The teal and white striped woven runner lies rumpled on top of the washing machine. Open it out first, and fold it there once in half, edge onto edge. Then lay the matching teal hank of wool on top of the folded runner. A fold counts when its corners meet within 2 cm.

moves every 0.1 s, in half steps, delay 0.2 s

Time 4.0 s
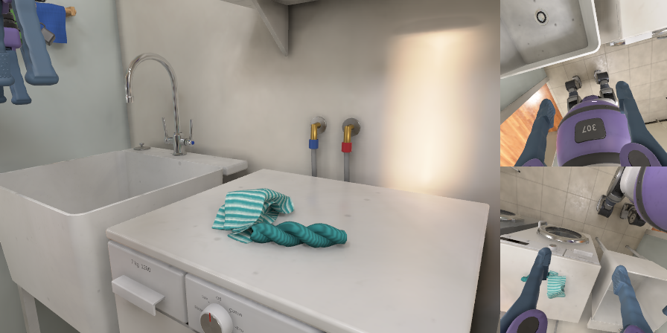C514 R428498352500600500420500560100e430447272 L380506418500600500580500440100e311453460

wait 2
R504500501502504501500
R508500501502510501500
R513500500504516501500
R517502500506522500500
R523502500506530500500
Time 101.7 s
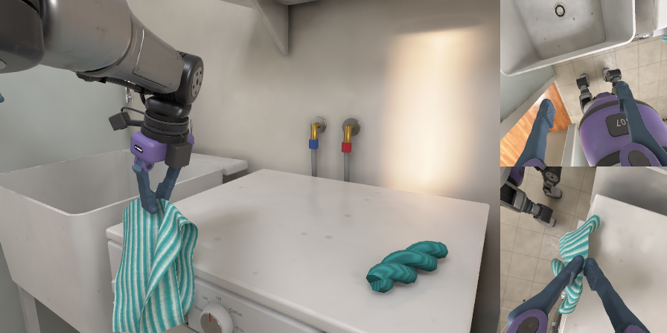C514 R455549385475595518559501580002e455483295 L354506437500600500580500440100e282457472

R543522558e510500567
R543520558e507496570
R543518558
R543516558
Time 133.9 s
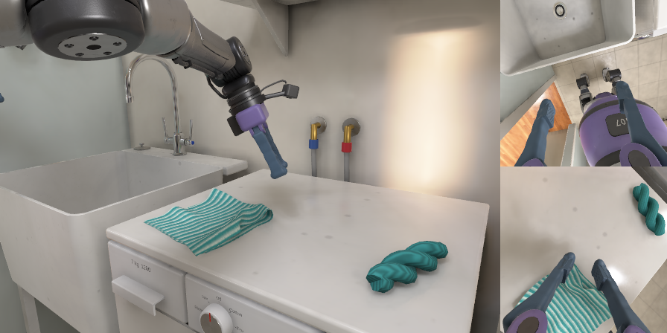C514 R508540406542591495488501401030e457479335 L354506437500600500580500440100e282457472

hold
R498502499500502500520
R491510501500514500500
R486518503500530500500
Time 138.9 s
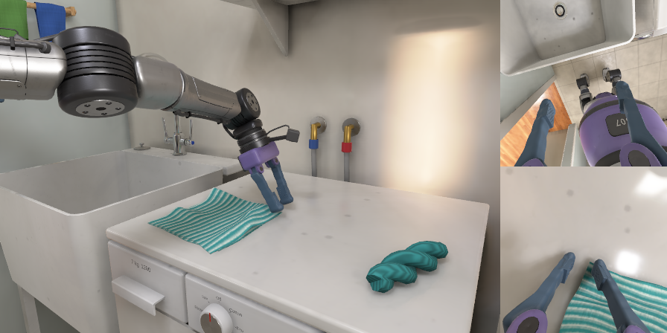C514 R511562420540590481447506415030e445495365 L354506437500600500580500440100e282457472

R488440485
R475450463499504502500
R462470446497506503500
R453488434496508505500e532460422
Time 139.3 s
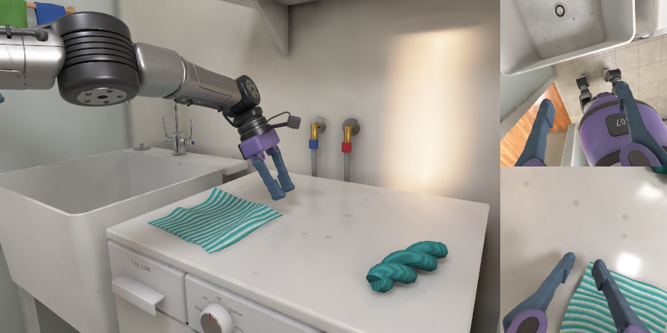C514 R511554420541590483449507414030e448490361 L354506437500600500580500440100e283457472

R448496431496508505500e526468420
R447496428496508505500
R448496431496508505500
R453498434496508505500
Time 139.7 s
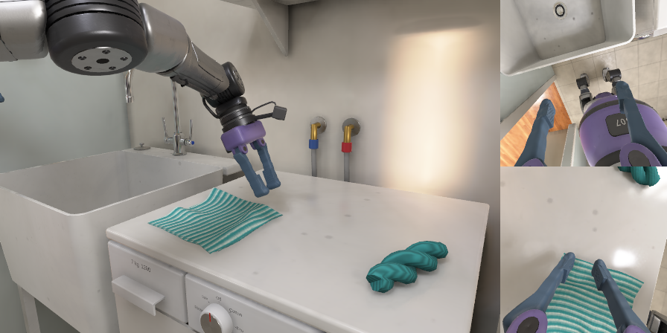C514 R503549408539590480446505416030e455481344 L354506437500600500580500440100e282457472

R462498446497506503500
R470498459497504503500
R483500477
hold
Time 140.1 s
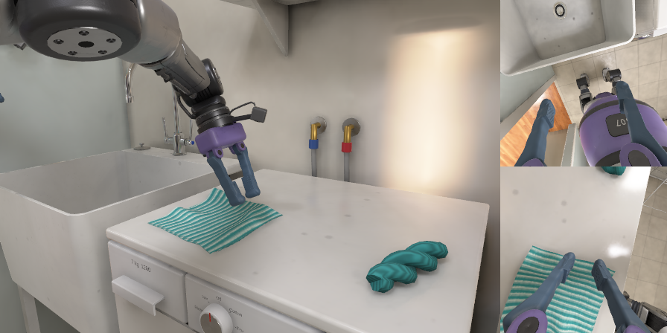C514 R491548393535590476441502419030e458479329 L354506437500600500580500440100e282457472

hold
hold
R524500487500486500540
R550500473500472500540
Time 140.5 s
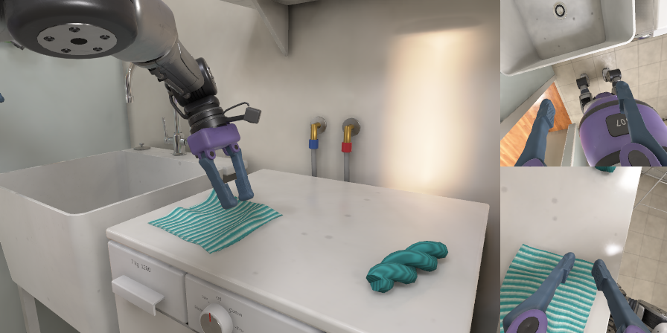C514 R489548390534591475441500420030e458479326 L354506437500600500580500440100e282457472

R559500466501466498540
R559498466501464498540
R558498468501464498540e499502451
R558500468501466498530e497502454
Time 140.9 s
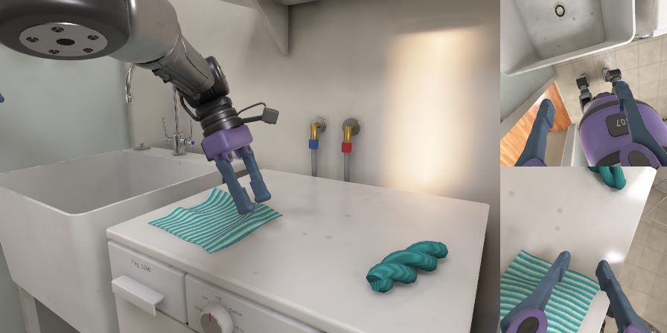C514 R498548385538591481455500410057e459479319 L354506437500600500580500440100e282457472

R558500468499466497500e496502458
R558500468499464497500
R558500468501464498500
R559500466500464500500
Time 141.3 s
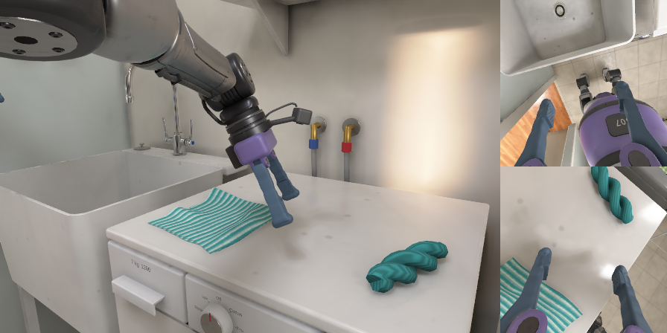C514 R511548377543590492481501402100e458480309 L354506437500600500580500440100e282457472

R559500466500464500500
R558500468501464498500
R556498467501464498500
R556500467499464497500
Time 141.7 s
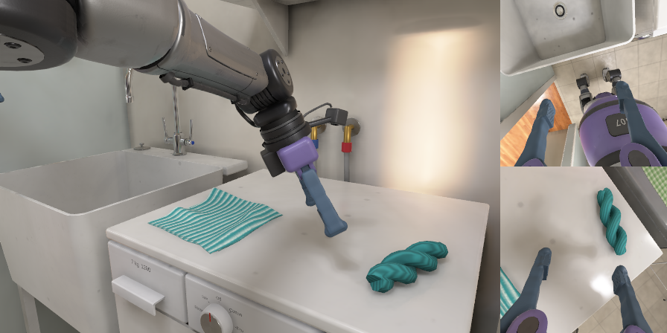C514 R522548371543590503506500400100e457482302 L354506437500600500580500440100e282457472

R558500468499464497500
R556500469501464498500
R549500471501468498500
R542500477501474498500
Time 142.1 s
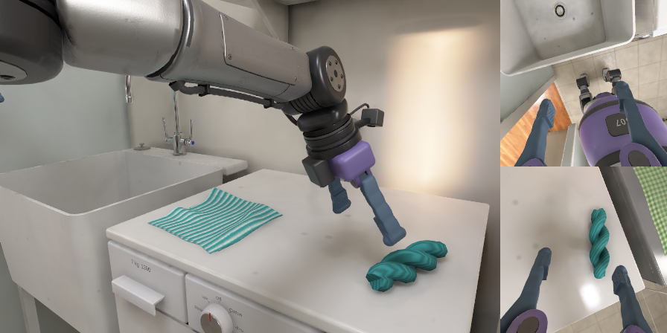C514 R537548363541590516536500407100e457485299 L354506437500600500580500440100e282457472

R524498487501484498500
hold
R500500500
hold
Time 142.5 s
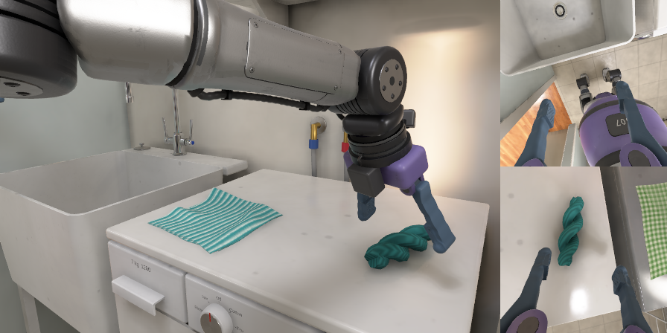C514 R545548358538589525553501415100e457487301 L354506437500600500580500440100e282457472

R502502505
R513508530502500494500
R522516557506498489500
R527522567506498489500
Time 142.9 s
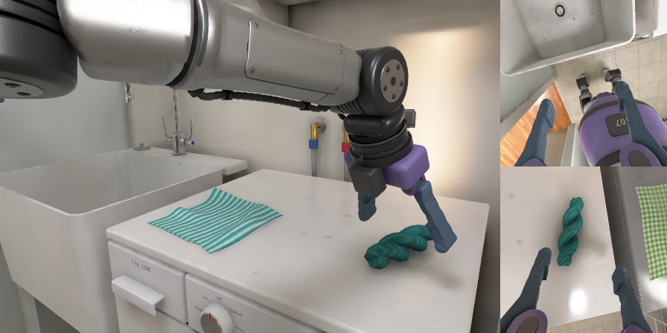C514 R545548358538589525553500415100e457487302 L354506437500600500580500440100e282457472

R527524561506498489500
R520532539
R513540517
R510540508501500498500
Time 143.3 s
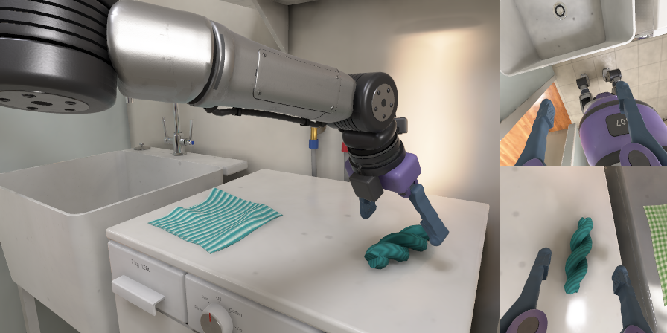C514 R551553371545585529555500416100e459491314 L354506437500600500580500440100e283457472

R507536505
R503520503
hold
hold
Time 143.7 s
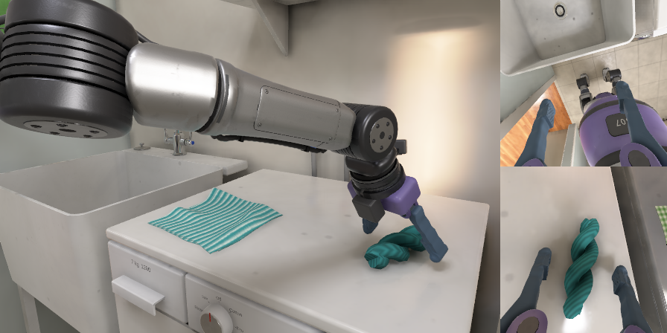C514 R553560374545584530555500416100e459496322 L354506437500600500580500440100e282457472

R500500500500500500460
R500502500500500500460
R500502500500500500460
R500500500500500500460
R500498500500500500460
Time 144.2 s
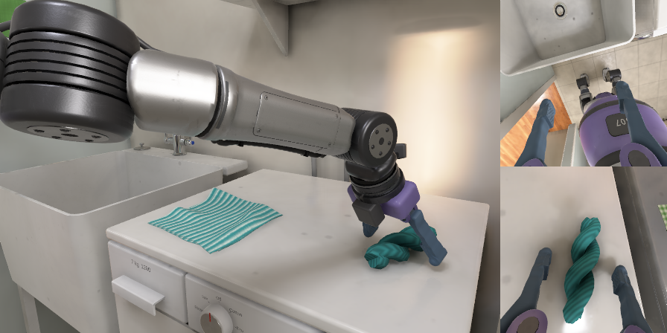C514 R553562374546584530555500416092e459497322 L354506437500600500580500440100e282457472

R500500500500500500460
R501500498500500500460
R500500500500500500490
R500498500500500500490
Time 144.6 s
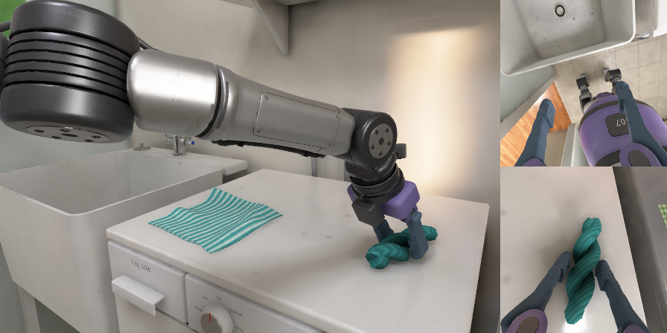C514 R553562374546584530555500416040e459497322 L354506437500600500580500440100e282457472

R500498500500500500490
R500498500500500500490
R500500500500500500490
hold
